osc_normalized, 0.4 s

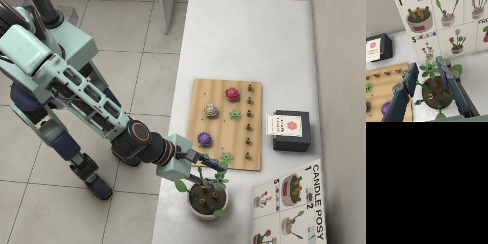R 724 14 247, 56 38 -73, 56 -83 0, 40. Camera 916 -268 1162, -35 34 -87, 78 62 -7

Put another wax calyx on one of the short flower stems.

[-0.247, 0.093, 0.075, -0.014, 0.013, -0.018, 0.39]
